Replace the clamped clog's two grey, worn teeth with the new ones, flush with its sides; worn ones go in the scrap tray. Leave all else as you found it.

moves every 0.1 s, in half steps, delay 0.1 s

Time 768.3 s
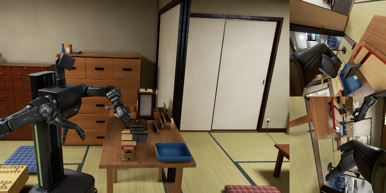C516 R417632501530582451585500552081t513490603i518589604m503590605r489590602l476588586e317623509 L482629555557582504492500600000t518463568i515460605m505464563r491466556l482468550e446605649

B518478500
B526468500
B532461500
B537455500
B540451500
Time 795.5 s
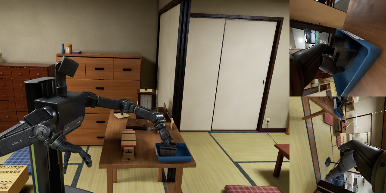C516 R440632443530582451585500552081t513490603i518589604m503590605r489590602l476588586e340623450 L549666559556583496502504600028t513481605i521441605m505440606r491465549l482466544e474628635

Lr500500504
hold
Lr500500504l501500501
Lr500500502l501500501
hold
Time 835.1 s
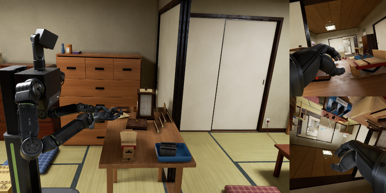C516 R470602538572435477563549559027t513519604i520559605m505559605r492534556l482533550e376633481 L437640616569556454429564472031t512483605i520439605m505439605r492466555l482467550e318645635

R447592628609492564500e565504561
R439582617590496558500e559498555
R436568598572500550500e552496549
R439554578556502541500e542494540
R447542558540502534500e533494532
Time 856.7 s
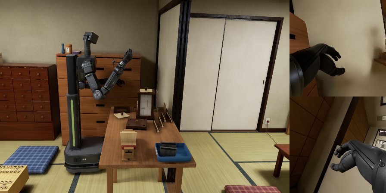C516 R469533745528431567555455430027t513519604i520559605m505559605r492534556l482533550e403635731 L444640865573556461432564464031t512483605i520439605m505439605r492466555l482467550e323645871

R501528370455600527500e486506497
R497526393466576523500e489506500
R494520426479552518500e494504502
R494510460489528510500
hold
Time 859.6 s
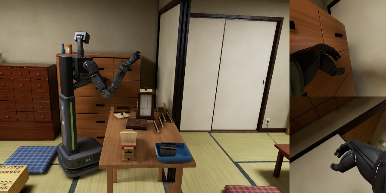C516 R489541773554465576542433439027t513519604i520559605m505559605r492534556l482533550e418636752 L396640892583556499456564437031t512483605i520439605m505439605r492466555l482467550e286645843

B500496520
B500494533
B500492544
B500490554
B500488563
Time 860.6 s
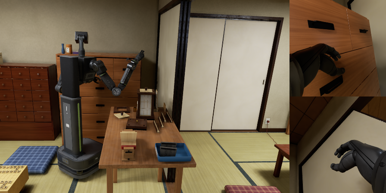C516 R496541827522465591562433459027t513519604i520559605m505559605r492534556l482533550e437636778 L365640903577556530483564425031t512483605i520439605m505439605r492466555l482467550e281645818

B500486577
B501487573
B501488568
B500489561
B500491551
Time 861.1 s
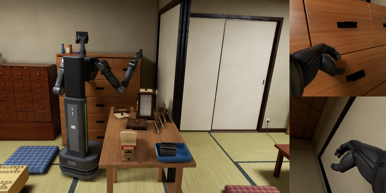C516 R488541865497465594571433477027t513519604i520559605m505559605r492534556l482533550e444636802 L341640903566556550504564423031t512483605i520439605m505439605r492466555l482467550e284645798

B500492541
B500494530
B500497518
hold
hold
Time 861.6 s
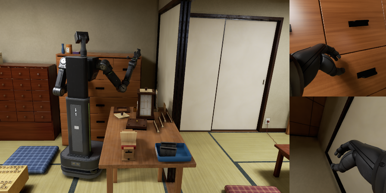C516 R481541880486465593573433486027t513519604i520559605m505559605r492534556l482533550e445636815 L331640901560556557513564424031t512483605i520439605m505439605r492466555l482467550e287645789

hold
hold
hold
R506504500497504499500
R534528506484522497500
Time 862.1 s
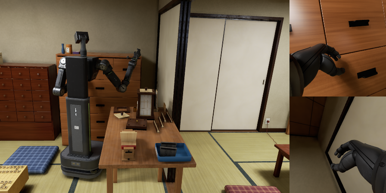C516 R481541880486465593573433486027t513519604i520559605m505559605r492534556l482533550e445636815 L331640901560556557512564424031t512483605i520439605m505439605r492466555l482467550e287645789

R585572511461548493500
R646628508431578487500e490510480
R701692483398602484500e488514473
R735754439366618483500e484516468
R741804373334620489500e481518460
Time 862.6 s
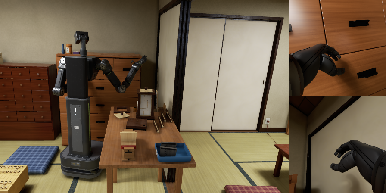C516 R510567881532507595559421486027t513519604i520559605m505559605r492534556l482533550e444638811 L331640901560556557512564424031t512483605i520439605m505439605r492466555l482467550e287645789

R714830301312612499500e480518458
R664824239301598516500e480516458
R600792205303582532500e481514460
R542736203320566543500e482510464
R498672236347550548500e485508471
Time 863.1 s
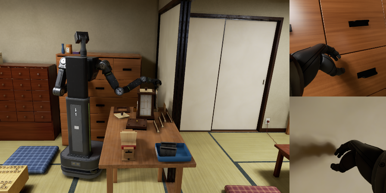C516 R550636830565573481572447544027t513519604i520559605m505559605r492534556l482533550e441641801 L331640901560556557512564424031t512483605i520439605m505439605r492466555l482467550e287645789

R478614295386536544500e490504478
R475564369426522531500e496502489
R484528433462512518500
hold
hold
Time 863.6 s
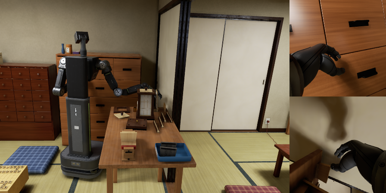C516 R546656794540554425589499546027t513519604i520559605m505559605r492534556l482533550e438642796 L331640901560556557512564424031t512483605i520439605m505439605r492466555l482467550e287645789

hold
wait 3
R499498503
hold
hold
hold
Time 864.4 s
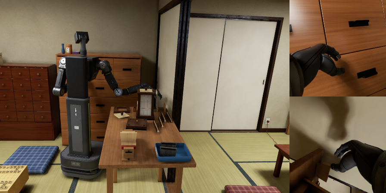C516 R546656794539553425589500546027t513519604i520559605m505559605r492534556l482533550e438642796 L331640901560556557512564424031t512483605i520439605m505439605r492466555l482467550e287645789

hold
R510504492502508499500
R522512483502516499500
R533522475503526501500
R540528470504530500500
R543530467504534500500
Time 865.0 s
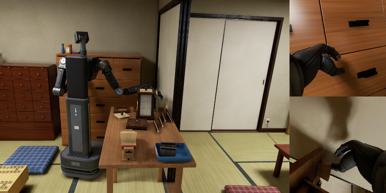C516 R549658792533554422592500539027t513519604i520559605m505559605r492534556l482533550e442640799 L331640901560556557512564424031t512483605i520439605m505439605r492466555l482467550e287645789

R543528467504534500500
R538524471504530500500
R530518476504522500500
R518510485503514501500
R506504493502506499500
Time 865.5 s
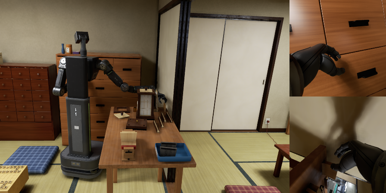C516 R558664785513557419599500516027t513519604i520559605m505559605r492534556l482533550e456630804 L331640901560556557512564424031t512483605i520439605m505439605r492466555l482467550e287645789

hold
hold
hold
R502502482
R504506464500502500500
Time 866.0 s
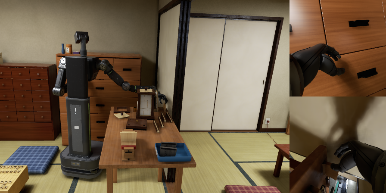C516 R559665784511557419599500513027t513519604i520559605m505559605r492534556l482533550e458627804 L331640901560556557512564424031t512483605i520439605m505439605r492466555l482467550e287645789

R505508449
R503508445
R501506446
R500506447
R500506447
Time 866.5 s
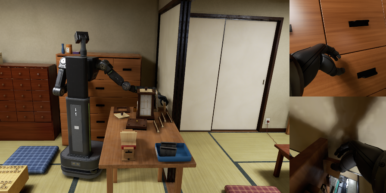C516 R560667775510557419599500513027t513519604i520559605m505559605r492534556l482533550e459626800 L331640901560556557512564424031t512483605i520439605m505439605r492466555l482467550e287645789

R498504449
R498502465
hold
Rr499500500
hold
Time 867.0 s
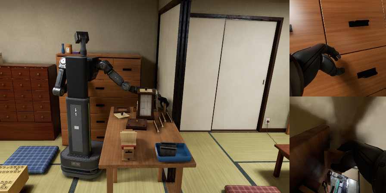C516 R560668766511557419599500513027t513519604i520559605m505559605r492534555l482533550e460626795 L331640901560556557512564424031t512483605i520439605m505439605r492466555l482467550e287645789

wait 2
Rt500502500i500498500m500497500
Rt500505500i500496500m500495500
Ri500496500m500495500
Rt500504500i500495500m500495500
Rt500503500i500495500m500495500
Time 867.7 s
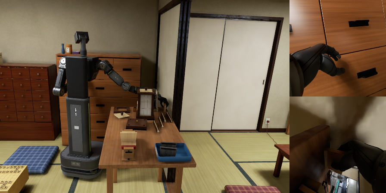C516 R560668766511557419599500513019t513524604i520555605m505555605r491534555l482533550e460626795 L331640901560556557512564424031t512483605i520439605m505439605r492466555l482467550e287645789

Rt499503500i500495500m500495500
Rt499504500i500495500m500495500
Rt500499500i500495500m500495500
Ri500495500m500495500
Rt500503499i500499499m500499499
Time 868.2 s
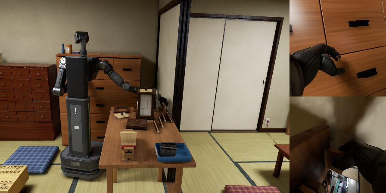C516 R560668766511557419599500513010t513525605i520548606m505548606r491534555l482533550e460626795 L331640901560556557512564424031t512483605i520439605m505439605r492466555l482467550e287645789

Rt500510498i499499499m500498498r500500498l500500499
Ri499499499l500500498
Rr500500498
Rt500504499r500500498l501500498
Rr500500498l501500498
Rr500500498
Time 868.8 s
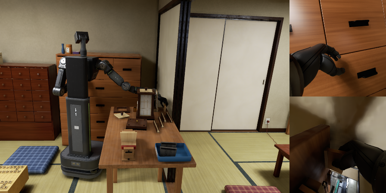C516 R560668766511557419599500513009t512527604i520549605m505548605r491534553l482533548e460626795 L331640901560556557512564424031t512483605i520439605m505439605r492466555l482467550e287645789

Rt501505499r500501498l500501499
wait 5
R500496500
R498484501
R498472505
R497466516
R497466527
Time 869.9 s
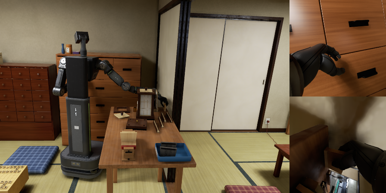C516 R560666766511557419599500513009t513527605i520549605m505548605r492535551l482534546e459626795 L331640901560556557512564424031t512483605i520439605m505439605r492466555l482467550e287645789

R496468536
R495470538t500506498
R495478527t500507498i500497499r500500499l500500499
hold
Rt500505499
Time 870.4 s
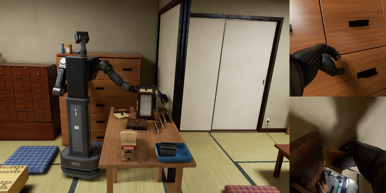C516 R560660773511557419599500513009t513527604i520549605m505548605r492535550l482534546e458628798 L331640901560556557512564424031t512483605i520439605m505439605r492466555l482467550e287645789

hold
hold
R492490531r500500501
R483484564
R472478591500494500500
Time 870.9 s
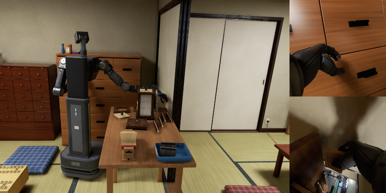C516 R560660774511557419599500513009t513527605i520548605m505548605r492535550l482534545e458628799 L331640901560556557512564424031t512483605i520439605m505439605r492466555l482467550e287645789

R459478598500488500500
R445478595500476500500t500507498
R431480585500466500500r500500499
R423482569499458498500t500508498m500496499r500501499
R421486557499454498500
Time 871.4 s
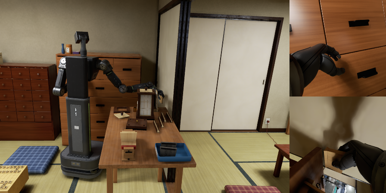C516 R551655795520557420597500524008t513527605i520548605m505548605r492535551l482534545e448636806 L331640901560556557512564424031t512483605i520439605m505439605r492466555l482467550e287645789

R420488549499454498500r500501499l500501499
R421488546499454498500m499496498
R421488546499454498500
R421488546500452500500
R423490546500452500500
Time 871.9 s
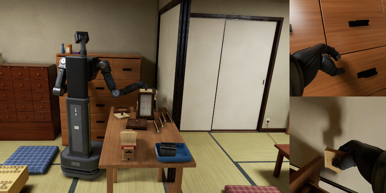C516 R535652807547556432583498556008t513527605i520548605m505548606r492536549l482535544e429646798 L331640901560556557512564424031t512483605i520439605m505439605r492466555l482467550e287645789

R423488546500452500500
R423488546499452498500
R422490544499452498500
R424490543499452498500
R425490545500452500500e473482414
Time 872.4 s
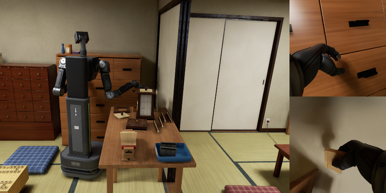C516 R519650818568555452558498581008t513527605i520548605m505548606r492536549l482535544e417648784 L331640901560556557512564424031t512483605i520439605m505439605r492466555l482467550e287645789

R425490545500452500500
R425490545500452500500
R427490544500452500500
R427488544502452499500
R427488544500452500500
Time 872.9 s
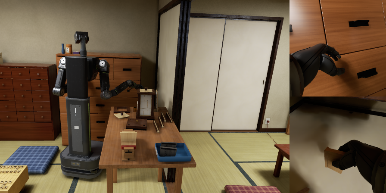C516 R504648829581555479526498596008t513527605i520548605m505548606r492536549l482535544e412644767 L331640901560556557513564424031t512483605i520439605m505439605r492466555l482467550e287645789

R427490544499450498500
R427490546499450498500
R427490546500450500500
R427490546500452500500
R429490545500452500500
